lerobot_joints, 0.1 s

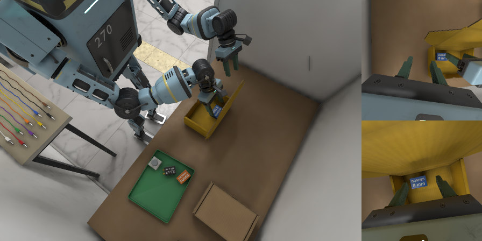R joints 51 -5 -47 73 8 -92 54, 543 2 103, 41 -6 -91, -16 -99 0, 71. L joints 39 11 -17 100 25 -96 6, 541 163 169, 44 -24 -87, -34 -94 9, 45. Torso joints 516. Base. Camera 608 -405 876, -21 33 -92, 89 46 -4
{"right_j1.pos": 51.2, "right_j2.pos": -4.7, "right_j3.pos": -47.2, "right_j4.pos": 73.0, "right_j5.pos": 8.2, "right_j6.pos": -92.1, "right_j7.pos": 54.5, "right_grip.pos": 65, "left_j1.pos": 39.2, "left_j2.pos": 11.0, "left_j3.pos": -17.2, "left_j4.pos": 99.6, "left_j5.pos": 25.4, "left_j6.pos": -95.8, "left_j7.pos": 5.5, "left_grip.pos": 41, "t1.pos": 516.1, "forward.pos": 0.0, "left.pos": 0.0, "turn_left.pos": 0.0}

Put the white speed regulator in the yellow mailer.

{"right_j1.pos": 46.4, "right_j2.pos": 3.5, "right_j3.pos": -47.8, "right_j4.pos": 87.2, "right_j5.pos": 5.1, "right_j6.pos": -93.7, "right_j7.pos": 54.8, "right_grip.pos": 65, "left_j1.pos": 39.3, "left_j2.pos": 11.0, "left_j3.pos": -17.2, "left_j4.pos": 99.7, "left_j5.pos": 25.4, "left_j6.pos": -95.9, "left_j7.pos": 5.6, "left_grip.pos": 41, "t1.pos": 515.8, "forward.pos": -0.1, "left.pos": 0.2, "turn_left.pos": 0.0}
